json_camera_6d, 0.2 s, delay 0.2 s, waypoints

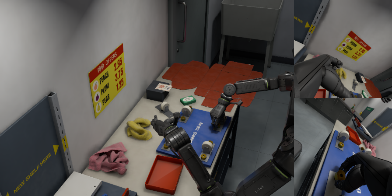R 386 146 1885, 4 83 56, -72 41 -56, 21, tips 13 21 104, 20 55 105, 5 55 105, -8 35 48, -18 35 43. L 81 80 1415, 35 -34 87, 92 -5 -39, 81, tips 13 10 103, 18 -89 104, 3 -89 105, -11 -90 102, -24 -88 86. Base. Camera 1249, -4 -83 -56
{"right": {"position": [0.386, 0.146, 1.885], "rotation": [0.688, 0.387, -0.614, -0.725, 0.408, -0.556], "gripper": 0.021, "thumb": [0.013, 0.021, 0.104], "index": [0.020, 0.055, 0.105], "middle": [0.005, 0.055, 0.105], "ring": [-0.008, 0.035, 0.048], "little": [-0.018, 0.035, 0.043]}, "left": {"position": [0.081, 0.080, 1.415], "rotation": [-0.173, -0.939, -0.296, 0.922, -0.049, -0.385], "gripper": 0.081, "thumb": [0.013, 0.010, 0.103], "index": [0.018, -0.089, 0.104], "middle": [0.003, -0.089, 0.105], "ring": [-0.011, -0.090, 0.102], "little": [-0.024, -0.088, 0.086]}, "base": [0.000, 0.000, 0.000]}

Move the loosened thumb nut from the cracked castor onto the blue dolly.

{"right": {"position": [0.382, 0.133, 1.879], "rotation": [0.647, 0.407, -0.644, -0.761, 0.385, -0.521], "gripper": 0.007, "thumb": [0.014, 0.030, 0.102], "index": [0.019, 0.051, 0.104], "middle": [0.005, 0.048, 0.103], "ring": [-0.008, 0.034, 0.048], "little": [-0.018, 0.035, 0.043]}, "left": {"position": [0.080, 0.081, 1.415], "rotation": [-0.173, -0.939, -0.297, 0.922, -0.048, -0.385], "gripper": 0.081, "thumb": [0.013, 0.010, 0.103], "index": [0.018, -0.089, 0.104], "middle": [0.003, -0.089, 0.105], "ring": [-0.011, -0.090, 0.102], "little": [-0.024, -0.088, 0.086]}, "base": [0.000, 0.000, 0.000]}
